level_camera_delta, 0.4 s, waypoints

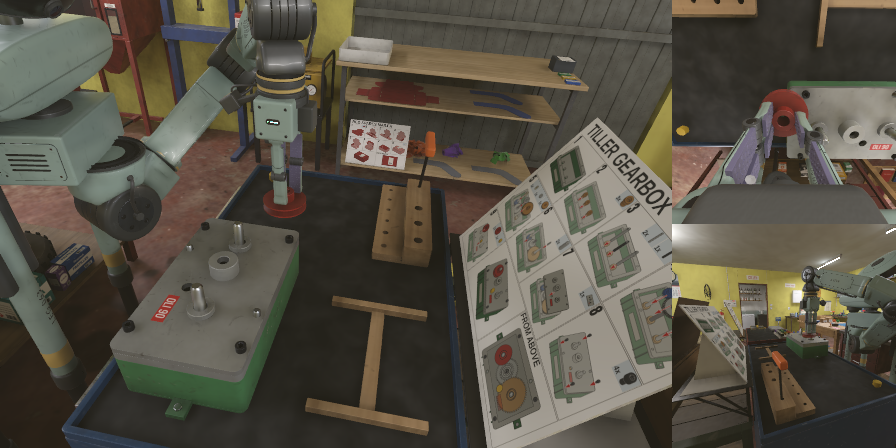R -62 319 541, 1 100 0, -17 1 -99, 27. Base. Camera 480, 3 58 81, 100 -6 0

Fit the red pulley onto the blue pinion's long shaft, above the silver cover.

R444485450500500501474 B500500500
